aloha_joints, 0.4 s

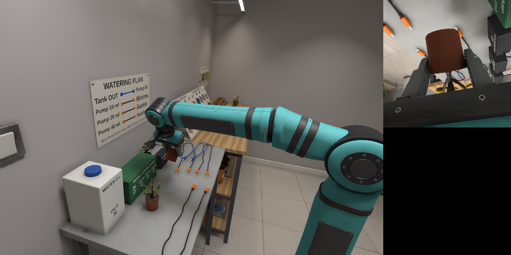R joints 32 -5 101 -27 82 88, 475 -380 1022, -21 -40 -89, 89 -46 0, 51. Camera 435 368 1420, -4 -93 -35, -100 2 6
[0.565, -0.090, 1.766, -0.468, 1.435, 1.536, 0.46]

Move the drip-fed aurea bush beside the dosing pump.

[0.462, -0.098, 1.816, -0.767, 1.279, 1.478, 0.35]
